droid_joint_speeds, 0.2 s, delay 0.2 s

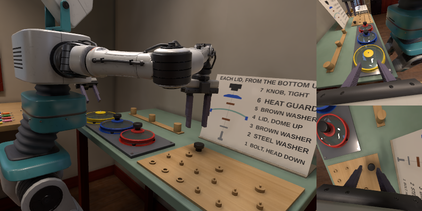R joints 82 77 -72 103 91 -100 -37, 412 -424 102, -1 0 -100, 89 -45 -1, 54. L joints 60 92 -72 116 137 -68 -85, 323 253 95, -5 -76 -64, -100 6 0, 60. Torso joints 358. Base. Camera -190 -850 308, 67 71 -19, 73 -68 4

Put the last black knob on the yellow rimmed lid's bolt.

[-0.09, 0.02, -0.04, 0.01, -0.06, 0.12, -0.03, 0.58, 0.00, 0.00, 0.00, 0.00, 0.00, 0.00, -0.01, 0.53, 0.000, 0.000, 0.000, 0.00]
